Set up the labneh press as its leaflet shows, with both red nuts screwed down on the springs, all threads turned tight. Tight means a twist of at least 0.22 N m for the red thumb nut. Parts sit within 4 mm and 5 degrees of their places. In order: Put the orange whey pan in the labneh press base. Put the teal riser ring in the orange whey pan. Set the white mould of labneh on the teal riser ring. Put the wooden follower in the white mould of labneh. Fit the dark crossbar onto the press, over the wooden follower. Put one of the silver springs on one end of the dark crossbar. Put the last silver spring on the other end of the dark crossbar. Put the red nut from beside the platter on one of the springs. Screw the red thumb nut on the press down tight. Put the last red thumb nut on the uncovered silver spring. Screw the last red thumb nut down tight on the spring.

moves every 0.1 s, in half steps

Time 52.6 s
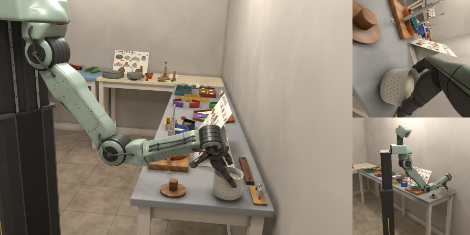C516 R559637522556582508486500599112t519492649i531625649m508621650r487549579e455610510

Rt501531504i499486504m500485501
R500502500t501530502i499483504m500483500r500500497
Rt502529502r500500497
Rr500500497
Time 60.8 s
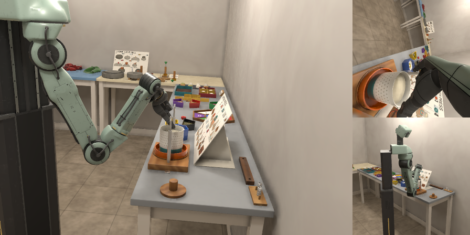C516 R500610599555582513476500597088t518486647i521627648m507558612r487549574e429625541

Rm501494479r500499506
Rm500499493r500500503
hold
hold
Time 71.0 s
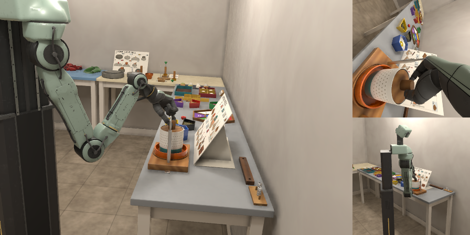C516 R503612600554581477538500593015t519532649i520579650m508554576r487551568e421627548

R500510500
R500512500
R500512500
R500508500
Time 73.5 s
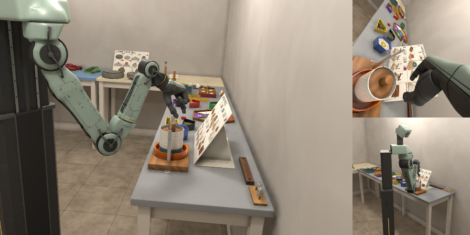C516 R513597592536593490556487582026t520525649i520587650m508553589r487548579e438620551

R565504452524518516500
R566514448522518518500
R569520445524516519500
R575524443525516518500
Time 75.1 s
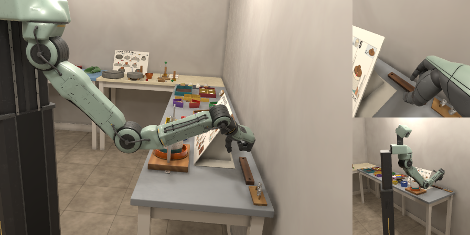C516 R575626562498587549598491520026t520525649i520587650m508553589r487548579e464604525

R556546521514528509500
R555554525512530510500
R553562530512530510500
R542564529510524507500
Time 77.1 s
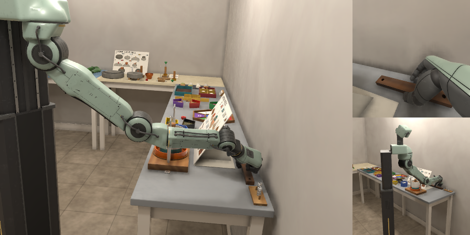C516 R590651573504580560600500493026t520525649i520587650m508553589r487548579e473595532

R500518506
hold
Rt499500500
Rr500500501
Rt499502500i500498500
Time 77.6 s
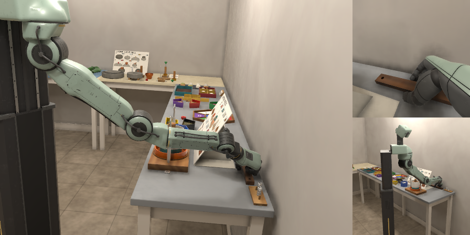C516 R590653574504580560600500492026t520525649i520587650m508553589r487548579e473595532

Rt499505500i500495500
Ri500495500
Rt499505500i500494500
Rt499505500i501494500
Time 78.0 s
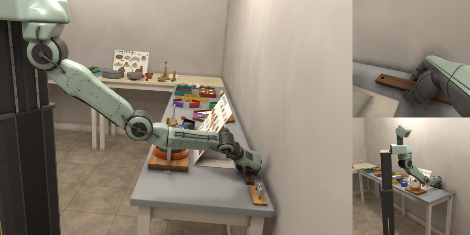C516 R590653574504580560600500492020t520529649i520582650m508553589r487548580e473595532

Rt499505500i500497500
Rt499502499
Rt500510497i502489497m500500499r500501498
Rt500520494i503480494m500500496r500500496
Rt501526492i504474491
Ri504476492m500500496r500500496
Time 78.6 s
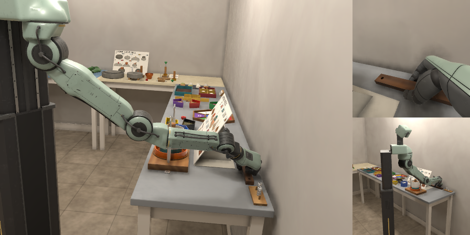C516 R590653574504580560600500492015t521532648i520579650m508553586r487548577e473595532

Rm500500496r500500497
Rm500500496r500500497
Ri504476492m500500496r500500497
hold
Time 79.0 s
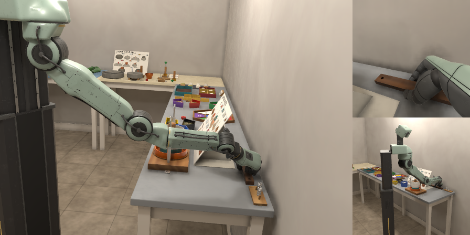C516 R590653574504580560600500492015t521532648i521579650m508553581r487548573e473595532

R500496500m500500496r500501497
R500474500
R500444503500498500500t502522494i503479493m500500497r500501497
R497418506t502519495i502482494m500501498r500501497
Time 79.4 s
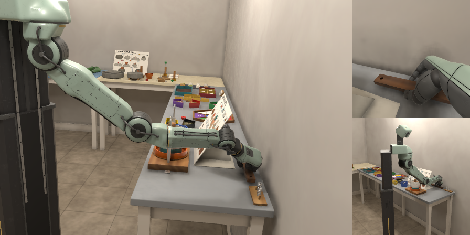C516 R590648574504580559600500493015t520532648i521579650m509553577r487550570e472596532

R496404507500496500500
R496398507500494500500t502521494i503479494r500502499
R496396507500494500500t503524493i504477493
R496398510501494501500t503525493i504476492
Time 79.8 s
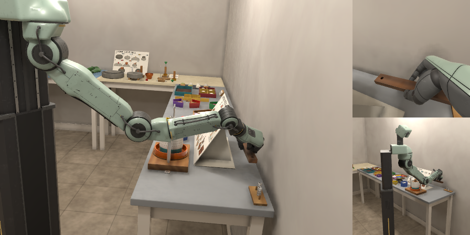C516 R589626575503581559600500496016t520532648i520579650m508554576r487552568e472595533

R496396510501494501500
R494394508500494500500
R490396507500492500500
R484398504501490501500
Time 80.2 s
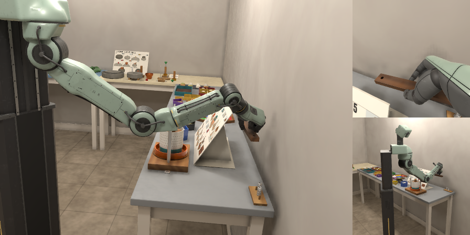C516 R587603577500580559600500500015t520532648i520579650m508554576r487552568e477590533

R476402498501488501500
R458412488500482500500
R441430476500478500500
R427466464501474501500
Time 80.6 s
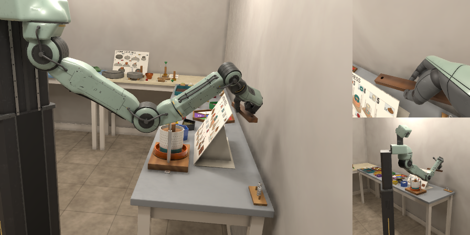C516 R578584575493581559599500512015t520532648i520579650m508554576r487552568e479586530

R418502457501470501500
R420534460501470501500
R426556468501468501500
R435574484500468503500
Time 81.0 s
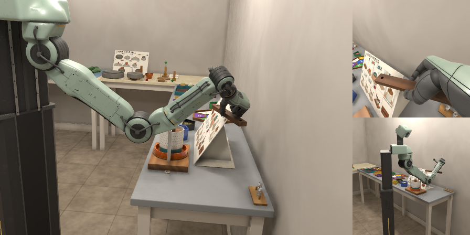C516 R560589567481580556594499533015t520532648i520579650m508554576r487552568e473595523

R449582496500470503500
R466576505501476501500
R480560508501484501500
R490534507499490501500
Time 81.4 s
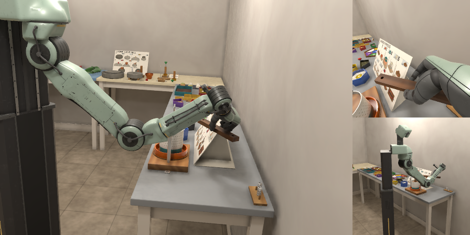C516 R552605567471580552587500549015t520532648i520579650m508554576r487552568e467601523

R494514503
hold
hold
hold
hold
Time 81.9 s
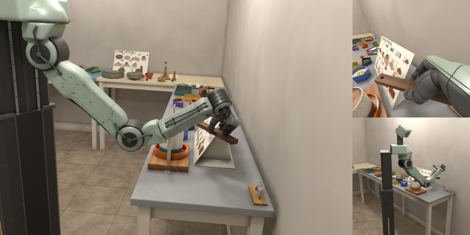C516 R551607567469580551586501551015t520532648i520579650m508554576r487552568e467601523

hold
R500490500e500490500
R500474500e500474500
R500460500e501460499
R500450500e503456500
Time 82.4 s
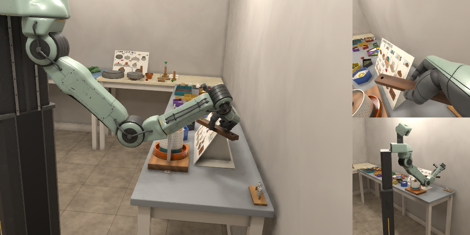C516 R551602567469580551586501551015t520532648i520579650m508554576r487552568e467596523

R500450500e503456500
R499454499e501458499
R499460499e500460500
R500462500e499462499
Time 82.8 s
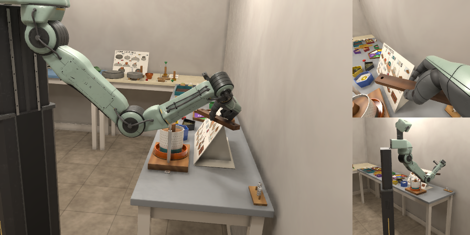C516 R551591567469580551586501551015t520532648i520579650m508554576r487552568e468587523

R500472500e497464500
R500486500e496478498
hold
hold
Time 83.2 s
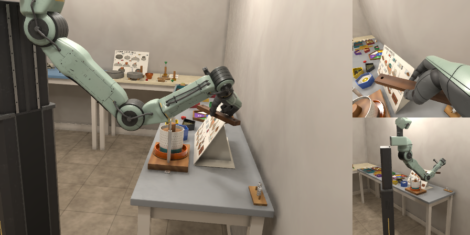C516 R551588567469580551586501551015t520532648i520579650m508554576r487552568e467582523

hold
hold
R474492513501508499500
R450486528501516499500
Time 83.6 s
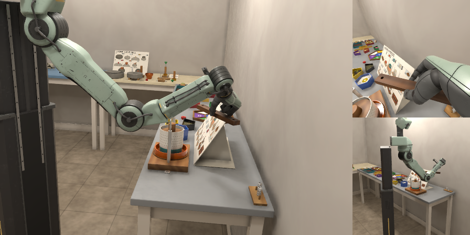C516 R549587568471580552588500548015t520532648i520579650m508554576r487552568e465584523

R437484538500520500500
R432484542500524500500
R427486545501526501500
R421488550501528501500
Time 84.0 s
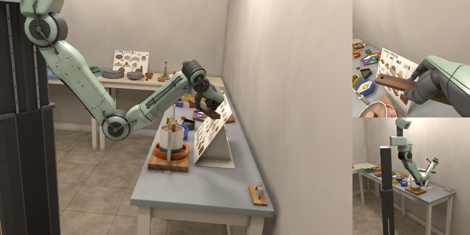C516 R535584578482580557595499531015t520532648i520579650m508554576r487552568e451596529

R417488554501530501500
R414490557501530501500
R414496560499530501500
R414504560499530501500
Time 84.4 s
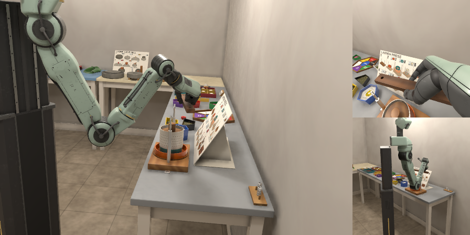C516 R516582590496580560600500507015t520532648i520579650m508554576r487552568e434604537

R425514549501524501500
R451530533501516501500t504524493
R474536516501508501500
R490522507
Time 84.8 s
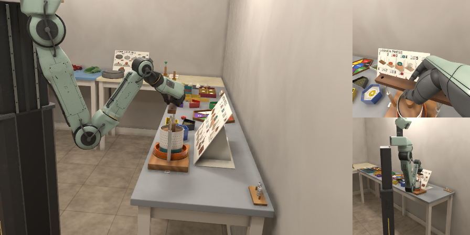C516 R504588598504580560600500493015t522532648i520579650m508554576r487552568e420609539

R499508501
hold
R499500501
hold
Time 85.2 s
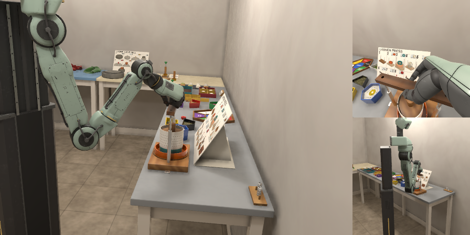C516 R504589599504580560600500493015t522532648i520579650m508554576r487552568e419610538

hold
hold
hold
R501500499
hold
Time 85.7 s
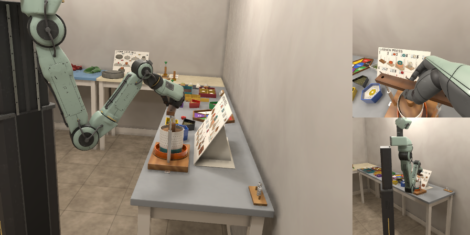C516 R504589598504580560600500493015t522532648i520579650m508554576r487552568e419610538

R500498497
hold
hold
Rt501525493
R500500500
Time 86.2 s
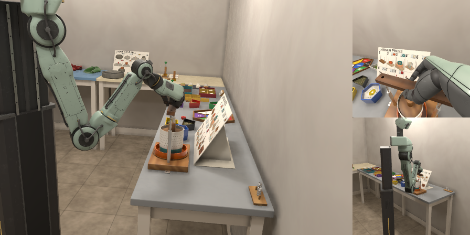C516 R504589598504580560600500493015t522532649i520579650m508554576r487552568e419610538

R500502500497500497500
R499504501496496496500
R499506501
R500510500
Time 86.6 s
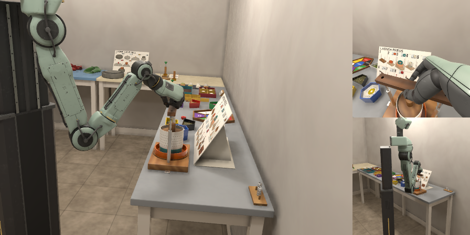C516 R504591598504581559600498495015t521532649i520579650m508554576r487552568e418610538

R500510500
R500510500
R499510499
R499512499
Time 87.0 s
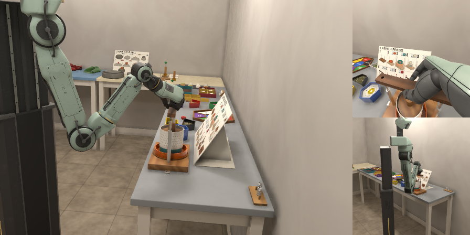C516 R504592598505580559600498495015t522533649i520579650m508554576r487552568e416610537

R500500500
hold
hold
hold
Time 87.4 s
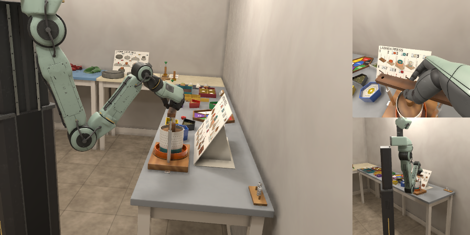C516 R504592599504581559600498495015t521532649i520579650m508554576r487552568e417610537

hold
hold
R500500500501500499500
R500504500
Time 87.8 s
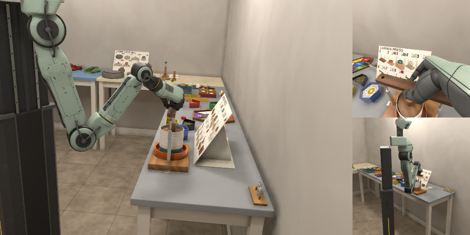C516 R504592599505580559600498495015t521532649i520579650m508554576r487552568e416610537

R499508499
R499508499
R500504500
R500500500503500500500
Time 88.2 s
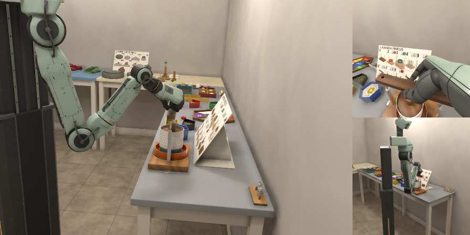C516 R504594599505580559600498495015t521532649i520579650m508554576r487552568e415611536

hold
R501498499500500500500
R500504500
R500514500
